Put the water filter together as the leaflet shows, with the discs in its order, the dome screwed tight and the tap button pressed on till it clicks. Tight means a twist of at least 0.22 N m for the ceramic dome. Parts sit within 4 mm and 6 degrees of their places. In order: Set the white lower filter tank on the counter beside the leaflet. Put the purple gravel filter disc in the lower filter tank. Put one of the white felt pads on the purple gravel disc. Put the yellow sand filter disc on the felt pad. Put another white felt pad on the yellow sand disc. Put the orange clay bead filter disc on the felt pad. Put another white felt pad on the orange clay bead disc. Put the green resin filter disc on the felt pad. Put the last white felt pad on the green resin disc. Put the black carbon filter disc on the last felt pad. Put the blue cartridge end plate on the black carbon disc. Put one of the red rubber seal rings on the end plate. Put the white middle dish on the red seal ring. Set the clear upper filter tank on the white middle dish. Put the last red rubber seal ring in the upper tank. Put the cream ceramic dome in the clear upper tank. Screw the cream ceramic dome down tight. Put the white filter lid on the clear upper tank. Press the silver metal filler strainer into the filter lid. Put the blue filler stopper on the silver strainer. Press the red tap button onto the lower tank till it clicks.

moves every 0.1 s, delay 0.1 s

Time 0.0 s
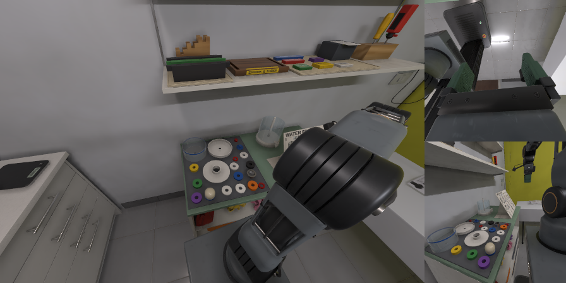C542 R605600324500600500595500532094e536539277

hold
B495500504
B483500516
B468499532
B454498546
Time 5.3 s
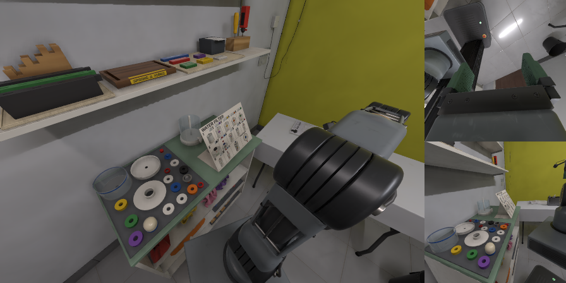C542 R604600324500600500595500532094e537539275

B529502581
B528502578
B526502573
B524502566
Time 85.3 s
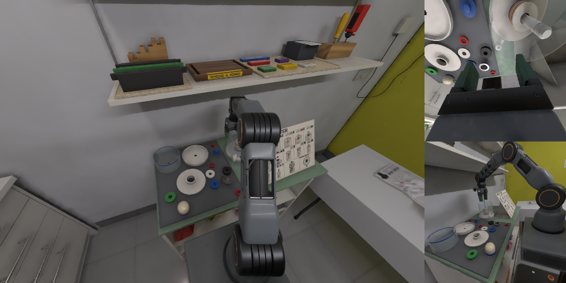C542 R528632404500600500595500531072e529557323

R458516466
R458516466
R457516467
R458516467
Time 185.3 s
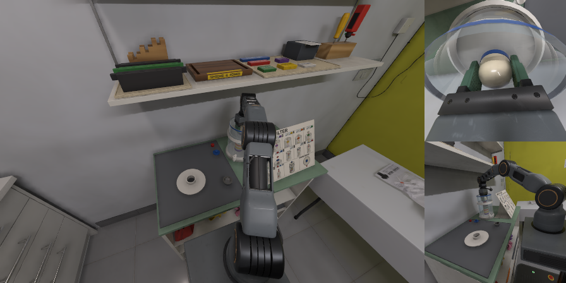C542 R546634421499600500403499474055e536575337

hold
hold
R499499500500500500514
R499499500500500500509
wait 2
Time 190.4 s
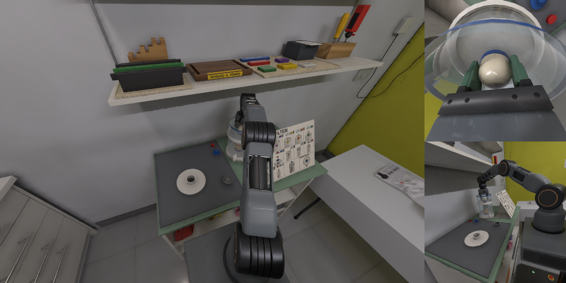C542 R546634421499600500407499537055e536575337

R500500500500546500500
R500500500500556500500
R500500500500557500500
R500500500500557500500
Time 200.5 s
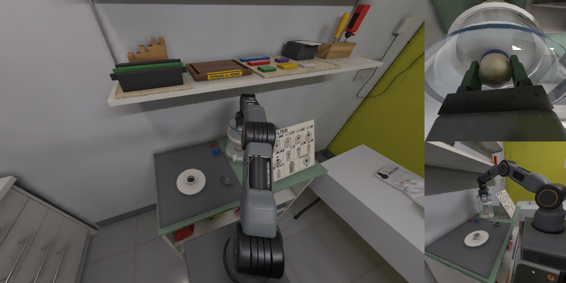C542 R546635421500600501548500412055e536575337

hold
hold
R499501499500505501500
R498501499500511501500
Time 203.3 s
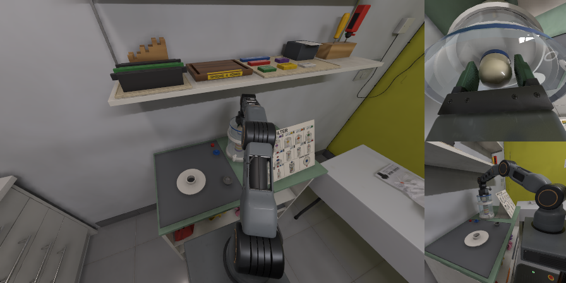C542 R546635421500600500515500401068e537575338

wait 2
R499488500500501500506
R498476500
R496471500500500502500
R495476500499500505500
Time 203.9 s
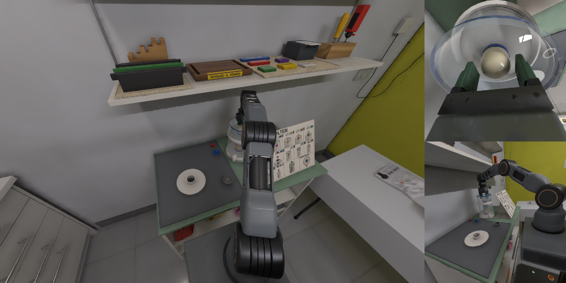C542 R546629421500600500514500401074e536574337

R492482499499500511500
R487486498498500516500
R484488498497500518500
R481489498496500519500
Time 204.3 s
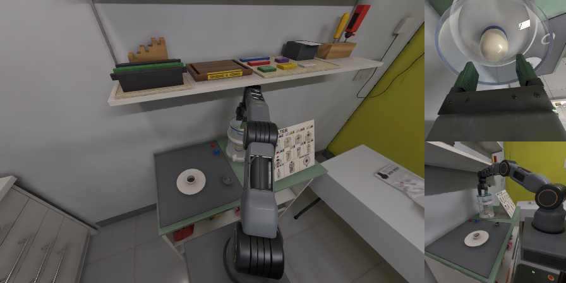C542 R541621420483598498514501401074e538575338

R477489497497500519500
R474488496497500519500
R469489494497500518500
R466492493497500515500
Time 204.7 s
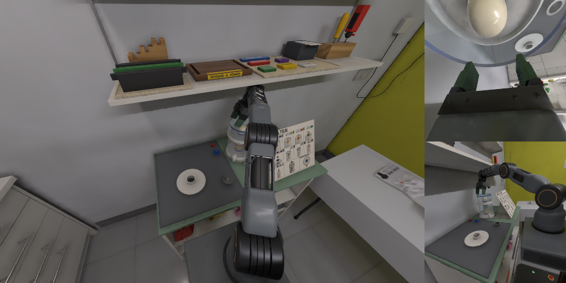C542 R532617419457590494514500401074e540578339

R466498487497501511500
R468507482498501508500
R468515475499502505500
R469520469500502503500
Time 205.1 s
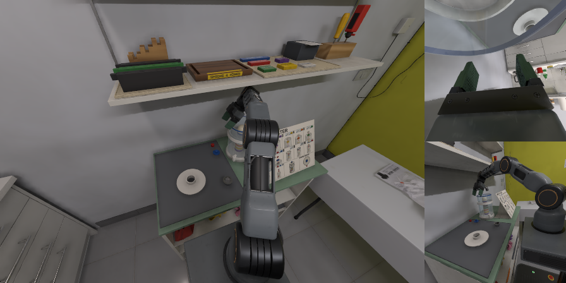C542 R518618413444582492513499401074e537571335

R471522468500503501500
R475522471
R478522473499502500500
R478522474500502500500
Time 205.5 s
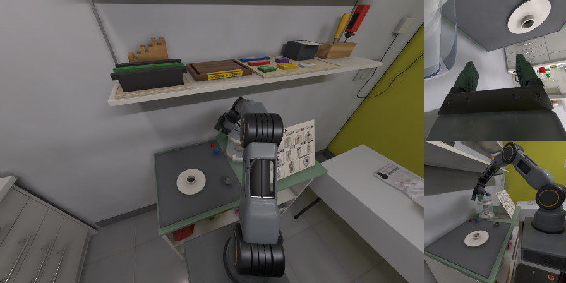C542 R506627401442582494509499400074e532559325

R476526471500503500500
R473530468500503500500
R470533467500503499500
R469534468500503499500
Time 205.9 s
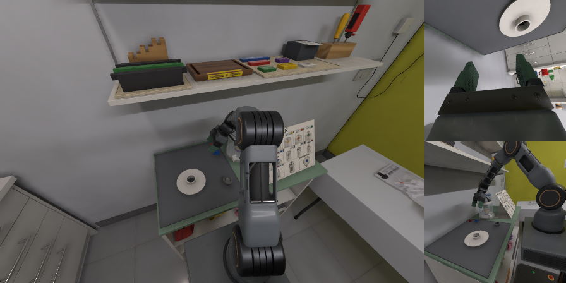C542 R495638388442581496505499400074e527554319

R469535469500503499500
R470535469
R469535470500502499500
R468535471500503500500
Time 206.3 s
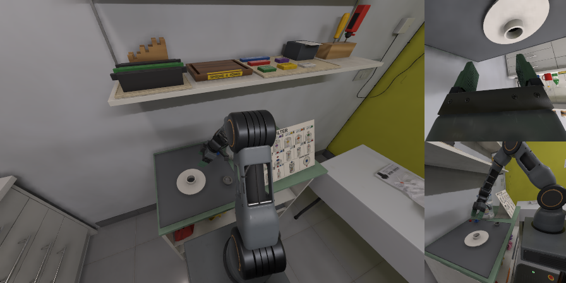C542 R482653376443582499502499400074e522553317

R469534473500503500500
R473531475500502500500
R480524482
R489516490500501500500
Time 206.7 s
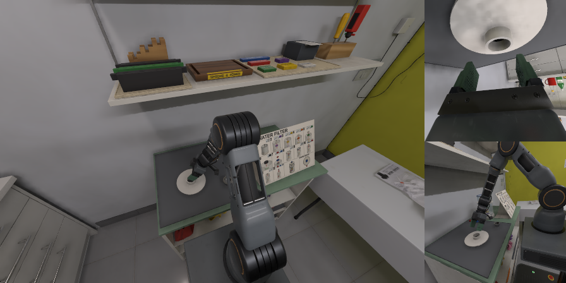C542 R470667365444583501498499400074e514556319

R496508496
hold
hold
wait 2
R499509500
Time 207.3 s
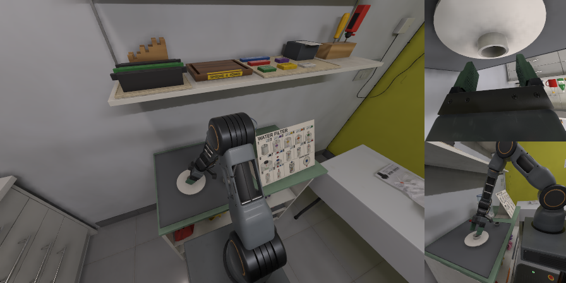C542 R468670363443582501497499400074e511557320

R498518499
R499521499
R500517499
R501510500
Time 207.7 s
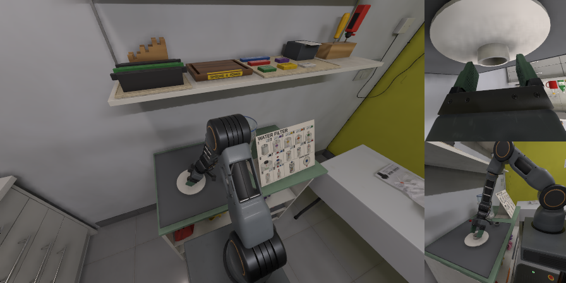C542 R467676363443582501497499400074e510561324

R500504500
hold
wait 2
R500499500500500500472
hold
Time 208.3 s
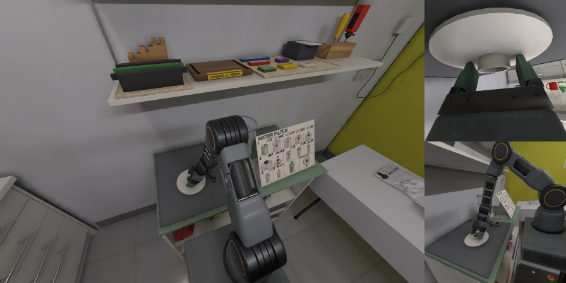C542 R467678363443582501497499400074e509563325

R500500500
hold
hold
hold
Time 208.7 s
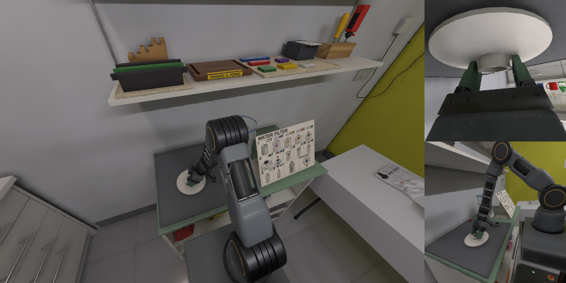C542 R467678363443582501497499400056e509563325

hold
hold
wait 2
R503492502501497498500
R506485504501493496500
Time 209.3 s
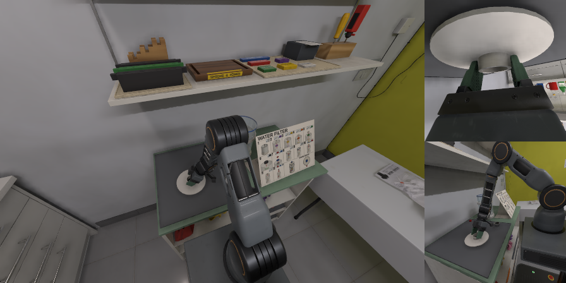C542 R467678363444583501497499400055e509563325

R509481506501488494500
R512482507500484492500
R513481508500482491500
R514481508500482491500
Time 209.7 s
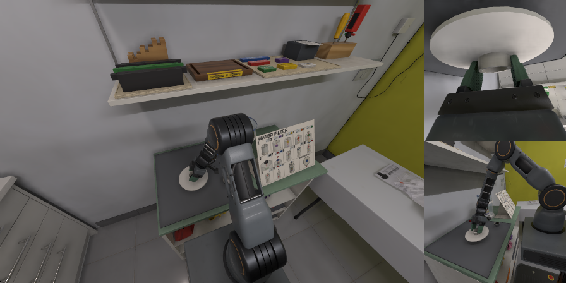C542 R472671365452588492516500401055e511559322

R514481508500482492500
R515482509500481492500
R514482509500481493500
R514481509500481494500
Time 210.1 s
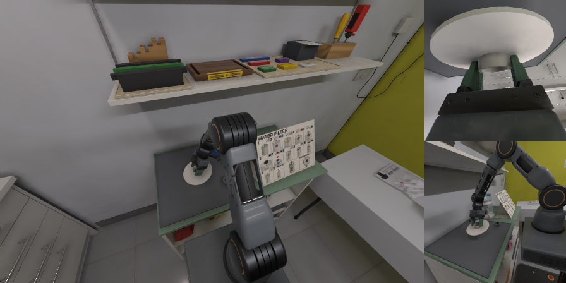C542 R478663369467592481542497409055e513558321

R513481509499481494500
R513481509499481495500
R513481509499480495500
R514481509498480496500
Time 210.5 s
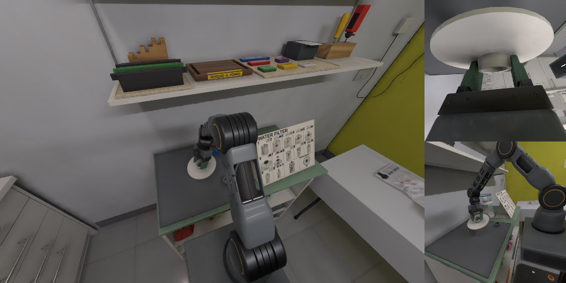C542 R483655372480594473564492424055e513558321

R513481510498480496500
R513481510497481497500
R513481510497481497500
R513481510497481498500
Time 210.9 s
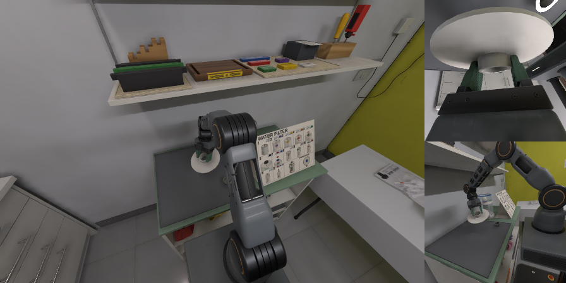C542 R489647376494594466583486446055e513559322

R513480511497480498500
R513480511496480499500
R513480511496481499500
R513480511496481499500
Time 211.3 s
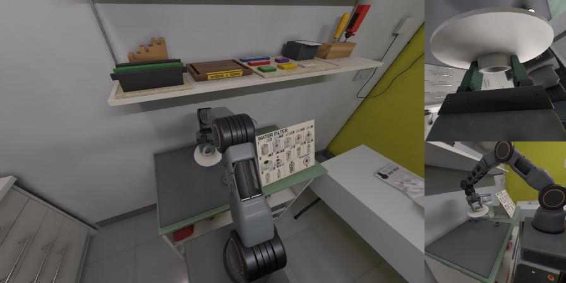C542 R495638381506592462594482472055e513561325

R513480511496480499500
R513480512495480500500
R513480513495481500500
R514480513495481500500
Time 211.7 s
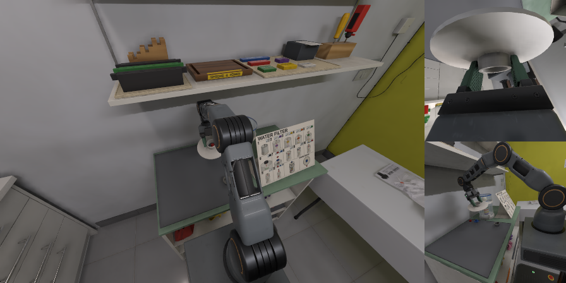C542 R500630386518590459598481501055e513563327

R513480513495481500500
R513480513495481500500
R514481513495481500500
R515482514495481501500
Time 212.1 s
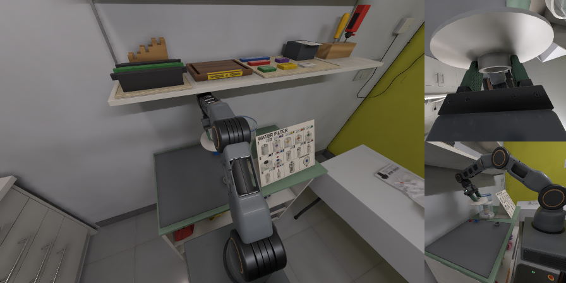C542 R506621391529587459594483529055e513567330

R516483514495480501500
R517485515495480501500
R518487515496481501500
R520490516496481501500
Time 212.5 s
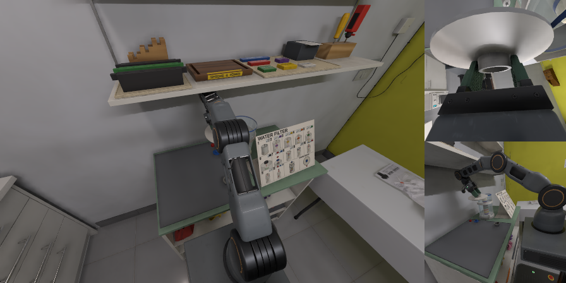C542 R513615397538585463582488556055e514571333

R522493516496481501500
R523495517496480501500
R525496517496480502500
R525496517497480502500
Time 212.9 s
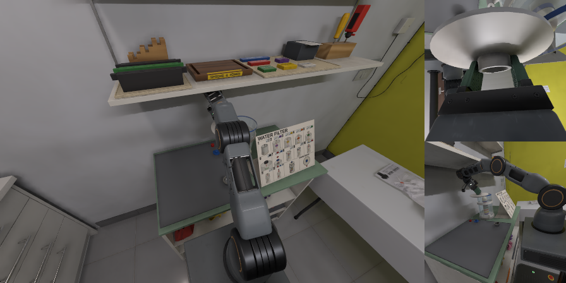C542 R522612404546584470563493577055e515574336

R526498517497480501500
R527499517498480501500
R527500518498480500500
R527499518498480500500
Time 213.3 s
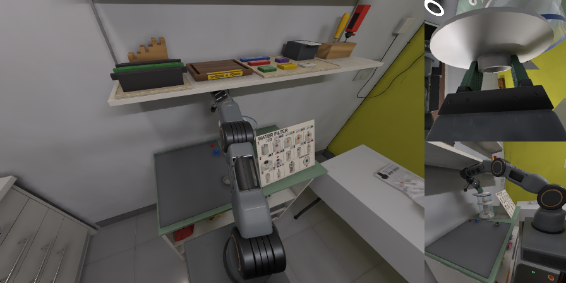C542 R533611411551584480539498592055e519575337

R526501518499480499500
R526502518499481499500
R523503515500484499500
R518504512500487499500
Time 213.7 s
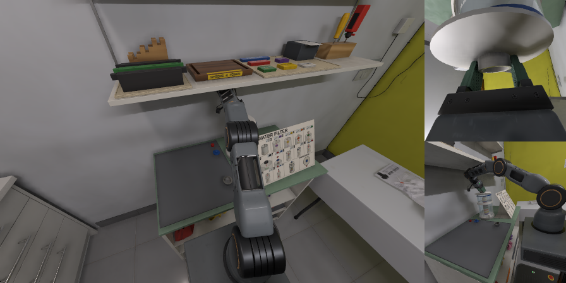C542 R544612419556583493512500599055e523575338

R509502506500492499500
hold
hold
hold
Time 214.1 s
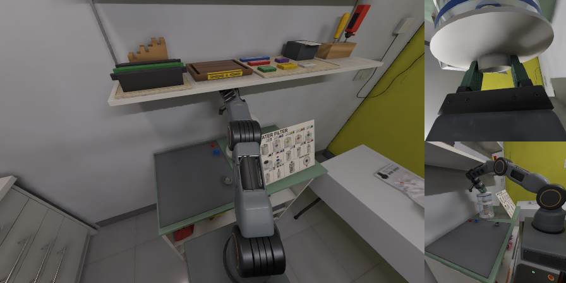C542 R548613421557582499503500600055e525574337

R500500500
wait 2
R500503500
R501506501
R501508501
R500508500
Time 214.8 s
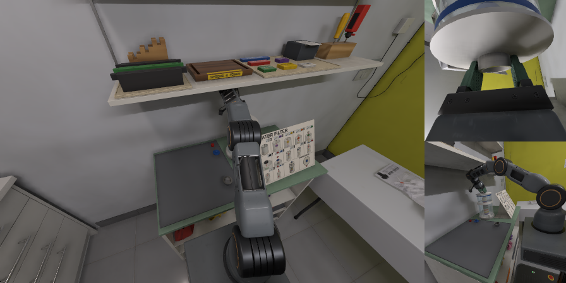C542 R548614421557582499503500600055e525574337

hold
hold
hold
hold
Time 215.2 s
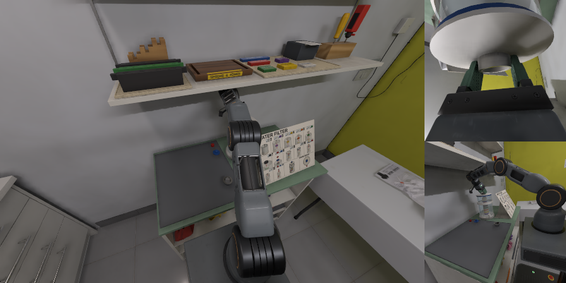C542 R548616421557582498503500600055e525574338

R500501501500500500514
R500501501500500500511
hold
hold
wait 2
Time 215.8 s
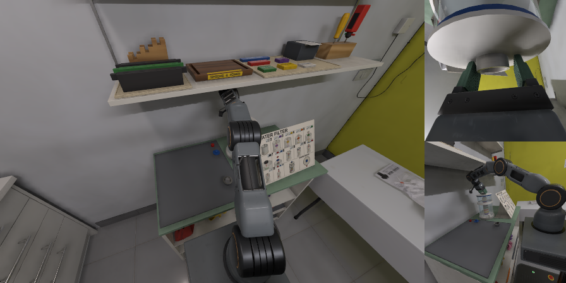C542 R548616421557582499503500600066e525574337

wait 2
R499492500501500500506
R496486498501501499500
R486487494502502496500
R476495489504503494500
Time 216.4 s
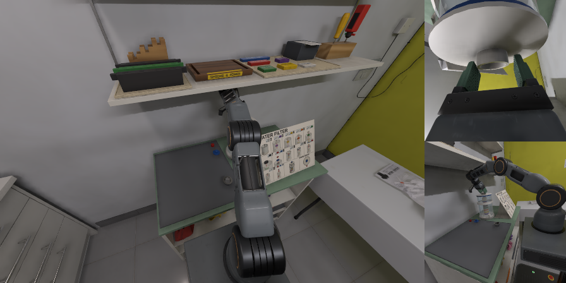C542 R547613421557582499503499600066e524574337

R473501482506503493500
R476503475507503495500
R481505471507502499500
R484507469507501503500
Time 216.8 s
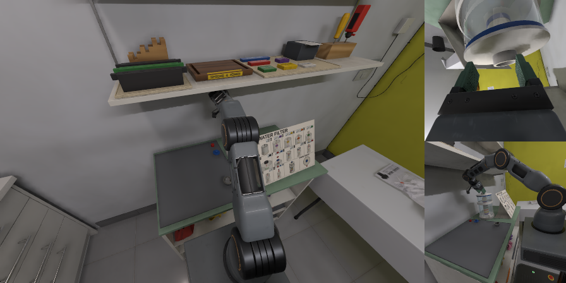C542 R537613414564577503507491599072e519565330

R486507467508501508500
R488507466507501512500
R489510468506500516500
R491515471504500518500
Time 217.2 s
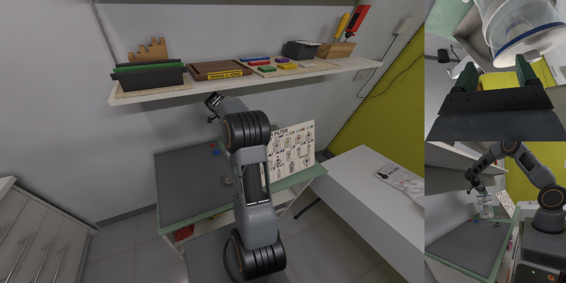C542 R531616401557582511510480598072e519552316

R493519475503501520500
R495521478503501520500
R496523480503501520500
R496525481502501520500
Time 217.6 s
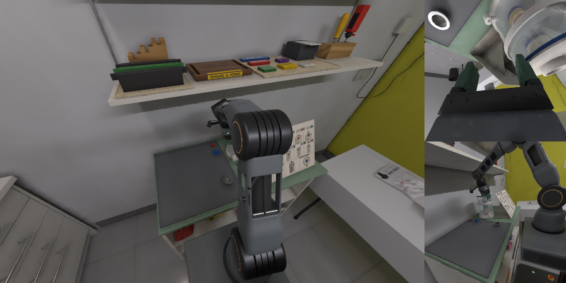C542 R528624390533593516516478596072e523546304

R496526482502501520500
R496527482502502519500
R496528482502502519500
R496528483501502520500
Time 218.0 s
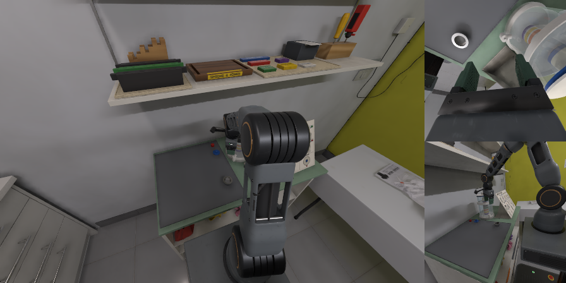C542 R526635382506598519524480595072e527543300

R496528483501502520500
R496528482502502519500
R495529482502503519500
R495529482502503520500
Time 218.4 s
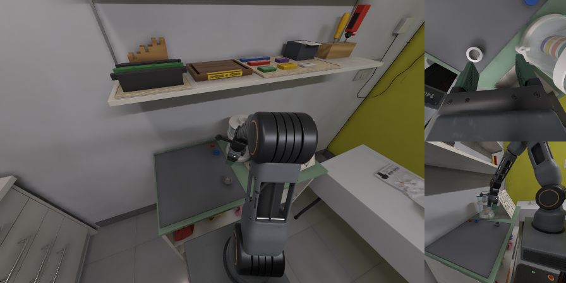C542 R524646375480595522532485594072e530544300

R495530483501504520500
R495529483502504519500
R494529483502504519500
R494528484502504519500
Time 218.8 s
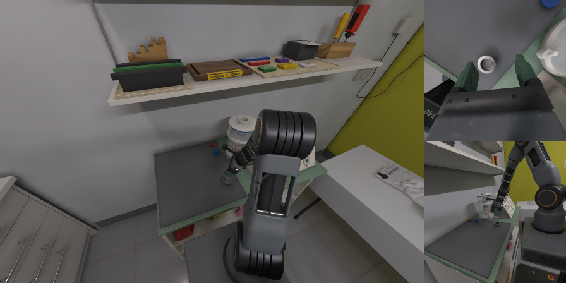C542 R522659367455586526540493591072e535547307

R496524487502503515500
R498518492502502510500
R499510496
hold
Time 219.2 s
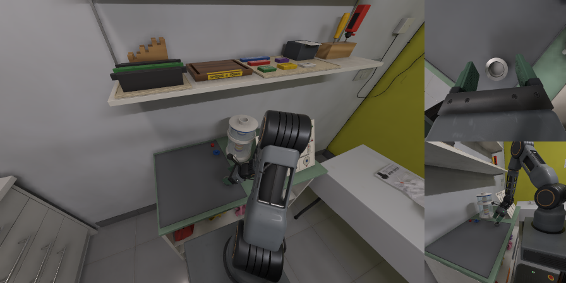C542 R520669362439573531545499589072e542554317

hold
hold
R500500500
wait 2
R499507500
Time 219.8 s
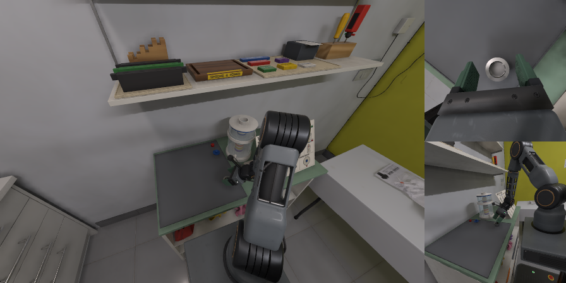C542 R520670362439573531545500589072e542555317

R499514500
R499516501
R500513500
R500507500
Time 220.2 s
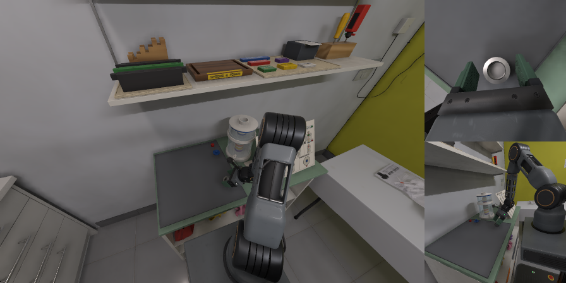C542 R520675362439573531545500589072e543558321

hold
hold
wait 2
R500500500499500500472
hold
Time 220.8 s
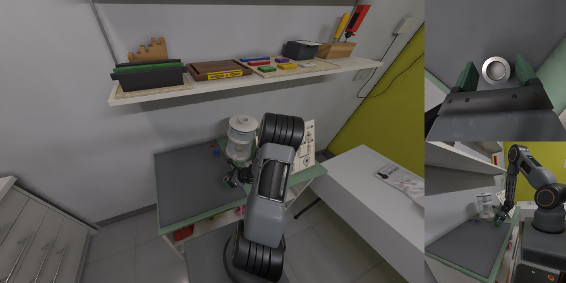C542 R520676362439573531545500589072e544559323

R500500500500500500500
hold
hold
hold
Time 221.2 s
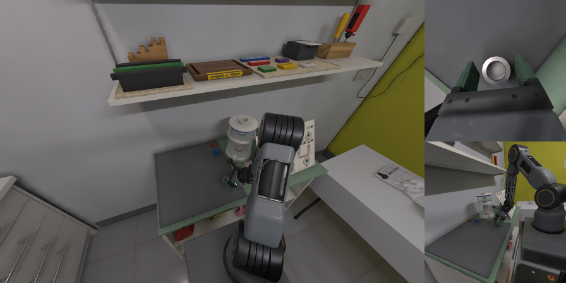C542 R520676362439573531545500589065e544559323

hold
hold
hold
hold
R500487500500501500500
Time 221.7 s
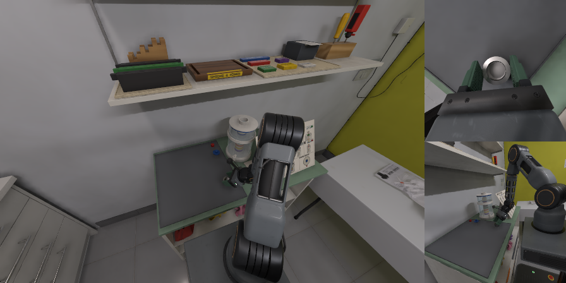C542 R520676362439573531545500589053e544559323

R502472499500503500500
R505458498500505500500
R509451500500507500500
R511447504500509500500
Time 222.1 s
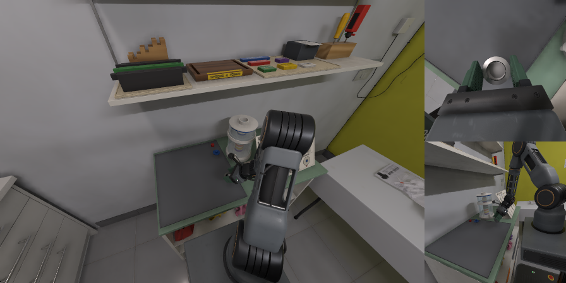C542 R521663362441573534550500587053e541552314

R513447508500511500500
R515448513500512500500
R516449519500513501500
R516452524500513501500
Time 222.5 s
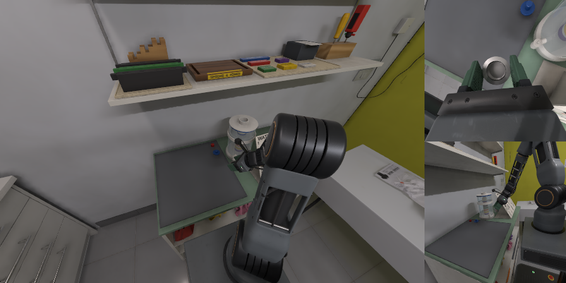C542 R527641365447573543563500578053e536542294

R516454529500514500500
R516457533500515500500
R515459536501515500500
R515462540501514500500
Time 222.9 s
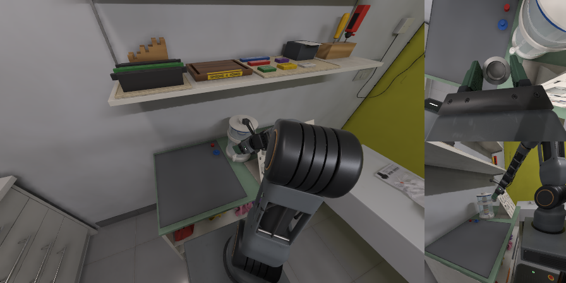C542 R534622378457573553577500563053e533539285

R515465542501514500500
R515469544500514500500
R514471546500513500500
R513476549501512500500
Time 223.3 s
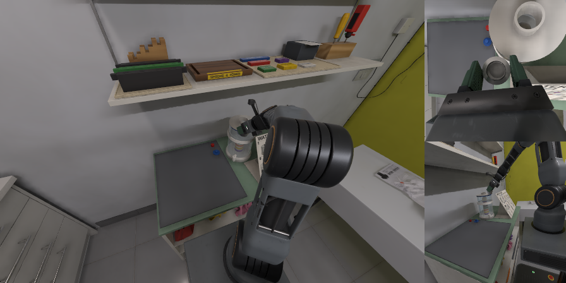C542 R540608395468573560588500547053e534540289

R512481551501511500500
R509490549501509500500
R506498544500507500500
R503506532500504500500
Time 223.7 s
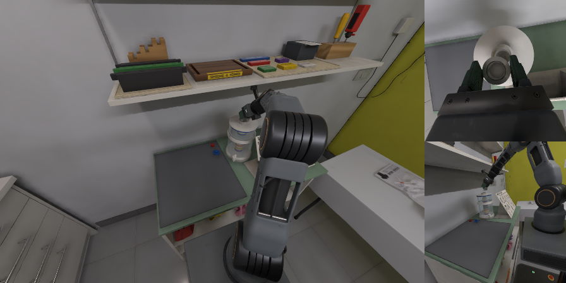C542 R545602415477573564594500534053e536545302

R500511519501502500500
R499509508
hold
hold
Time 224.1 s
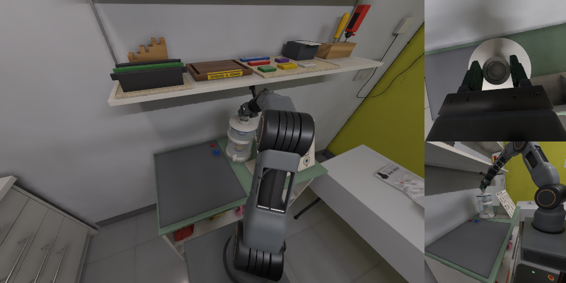C542 R545605423479573565595499531053e537549310

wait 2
R501504495
R502506490
R502505492500501501500
hold
